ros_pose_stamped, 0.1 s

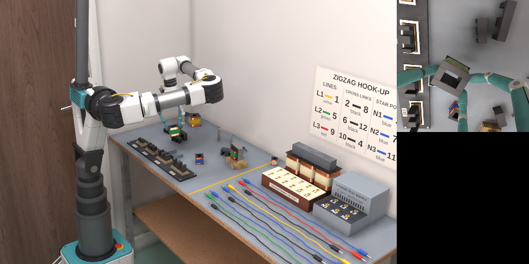R 459 -15 927, 9 -13 -99, 92 -38 13, 43, tips 0 -50 200, 15 8 200, -15 8 200. Base. Camera -622 -1761 1837, 51 75 -42, 82 -57 0
pose: {position: {x: 0.4592, y: -0.0149, z: 0.9266}, orientation: {x: 0.830, y: 0.553, z: 0.001, w: 0.079}}
gripper: {position: 0.0433}
thumb: {thumb_x: 0.0000, thumb_y: -0.0503, thumb_z: 0.1998}
index: {index_x: 0.0147, index_y: 0.0084, index_z: 0.2002}
middle: {middle_x: -0.0146, middle_y: 0.0084, middle_z: 0.2001}
base: {forward: 0.0000, left: 0.0000, turn_left: 0.000}

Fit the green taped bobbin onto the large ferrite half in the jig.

pose: {position: {x: 0.4104, y: -0.0434, z: 0.9252}, orientation: {x: 0.772, y: 0.629, z: -0.014, w: 0.096}}
gripper: {position: 0.0288}
thumb: {thumb_x: 0.0000, thumb_y: -0.0375, thumb_z: 0.1988}
index: {index_x: 0.0089, index_y: -0.0011, index_z: 0.1974}
middle: {middle_x: -0.0089, middle_y: -0.0011, middle_z: 0.1973}
